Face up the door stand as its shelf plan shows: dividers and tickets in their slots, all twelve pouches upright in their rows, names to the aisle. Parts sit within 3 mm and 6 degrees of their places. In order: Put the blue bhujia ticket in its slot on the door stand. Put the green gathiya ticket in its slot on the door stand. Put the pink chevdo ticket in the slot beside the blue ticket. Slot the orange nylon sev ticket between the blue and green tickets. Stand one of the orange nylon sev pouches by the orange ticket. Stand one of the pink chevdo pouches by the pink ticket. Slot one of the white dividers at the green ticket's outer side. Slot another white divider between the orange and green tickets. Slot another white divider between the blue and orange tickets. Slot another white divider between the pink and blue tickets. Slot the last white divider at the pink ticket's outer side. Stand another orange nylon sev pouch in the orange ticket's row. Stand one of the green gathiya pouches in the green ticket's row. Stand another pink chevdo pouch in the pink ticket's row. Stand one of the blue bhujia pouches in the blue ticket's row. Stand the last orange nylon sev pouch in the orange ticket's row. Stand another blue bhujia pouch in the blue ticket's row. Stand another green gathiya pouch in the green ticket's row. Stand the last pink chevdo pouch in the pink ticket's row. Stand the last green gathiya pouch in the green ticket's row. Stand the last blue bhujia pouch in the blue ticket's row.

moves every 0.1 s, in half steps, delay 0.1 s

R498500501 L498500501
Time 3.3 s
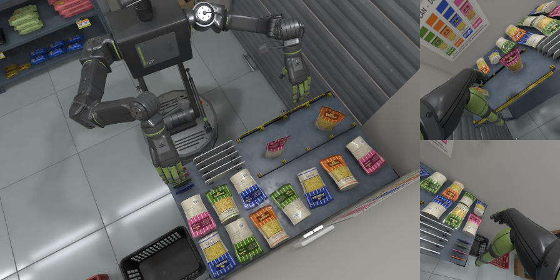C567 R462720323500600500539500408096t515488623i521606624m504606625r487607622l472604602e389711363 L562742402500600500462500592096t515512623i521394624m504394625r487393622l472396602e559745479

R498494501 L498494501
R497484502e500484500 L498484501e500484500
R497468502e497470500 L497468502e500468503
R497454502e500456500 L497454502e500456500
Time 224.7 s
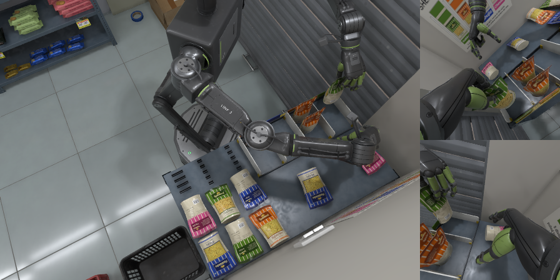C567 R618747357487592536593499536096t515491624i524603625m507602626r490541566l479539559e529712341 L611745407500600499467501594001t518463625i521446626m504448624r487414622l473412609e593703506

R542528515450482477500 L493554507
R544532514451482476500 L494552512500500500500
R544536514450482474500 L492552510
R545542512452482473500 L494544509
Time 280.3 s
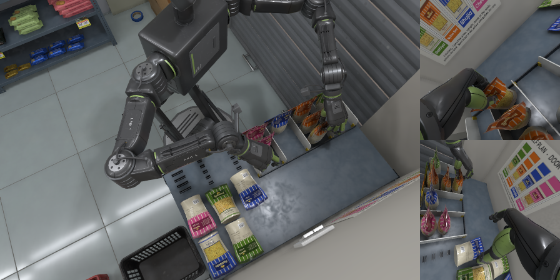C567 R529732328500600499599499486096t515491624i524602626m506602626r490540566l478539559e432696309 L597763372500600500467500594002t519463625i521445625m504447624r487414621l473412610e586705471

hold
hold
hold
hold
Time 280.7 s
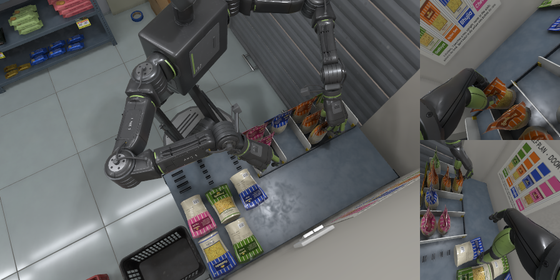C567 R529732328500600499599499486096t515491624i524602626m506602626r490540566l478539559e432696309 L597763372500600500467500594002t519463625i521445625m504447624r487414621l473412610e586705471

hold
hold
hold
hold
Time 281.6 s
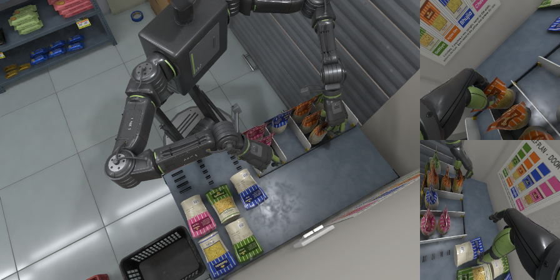C567 R529732328500600499599499486096t515491624i524602626m506602626r490540566l478539559e432696309 L597763372500600500468500595002t519463625i521445625m504447624r487414621l473412610e586706471

L501504504499512498500
L501504504499512498500
L498504504500512500500
L498504504500510500500
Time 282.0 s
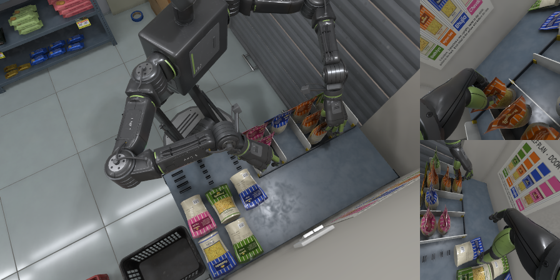C567 R529732328500600499599499486096t515491624i524602626m506602626r490540566l478539559e432696309 L597765372500600500477500597002t519463625i521445625m504447624r487414621l473412610e586707471

L498504504500510500500
L500510503
L500514503500504500500
hold
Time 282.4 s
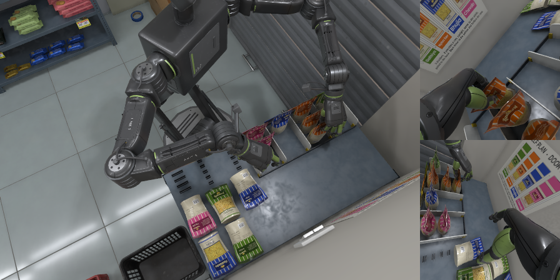C567 R529732328500600499599499486096t515491624i524602626m506602626r490540566l478539559e432696309 L597766373500600500483500599002t519463625i521445625m504447624r487414621l473412610e586708472

hold
L498500501
hold
hold
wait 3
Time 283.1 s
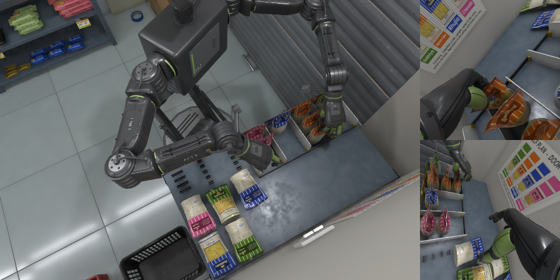C567 R529732328500600499599499486096t515491624i524602626m506602626r490540566l478539559e432696309 L597767373500600500484500599002t519463625i521445625m504447624r487414621l473412610e586709471

Lt496507499i500492500m500490501r500520501l500520500
Lt495521499i500479500m500478501r500511500l499509500
Lt495526499i500479499m501480500r500504499l500502499
Lt499516500i500485500m500486500
Lt501504500i500495500m500495500l500498499
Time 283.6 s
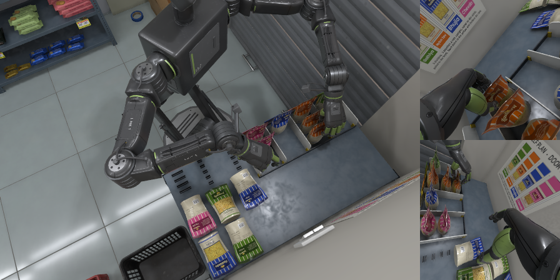C567 R529732328500600499599499486096t515491624i524602626m506602626r490540566l478539559e432696309 L597767373500600500484500599037t514480624i521428625m504428625r487426622l472423610e586709471

Lt501498500
L498494501i500501500
L498478501
L498460501
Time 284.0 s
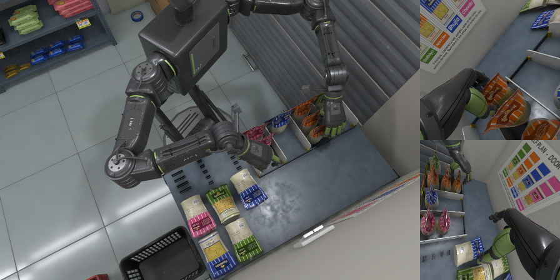C567 R529732328500600499599499486096t515491624i524602626m506602626r490540566l478539559e432696309 L597767373500600500484500599046t515484624i521422625m504423625r487423621l472421609e586709471

L498444501e502468503
L498436501
L500440503
L497448507
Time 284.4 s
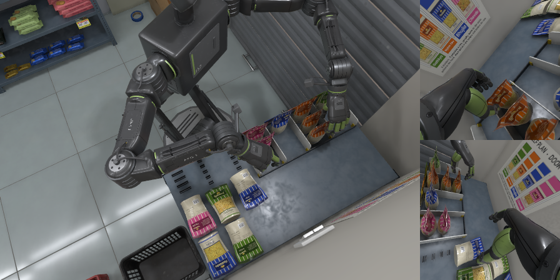C567 R529732328500600499599500486096t515491624i524602626m506602626r490540566l478539559e432696309 L597756372500600500484500599046t515484624i521423625m504423625r487423621l472421609e586703472

L494462519500496500500
L489468537500492500500
L482466561500488500500
L476462578500484500500
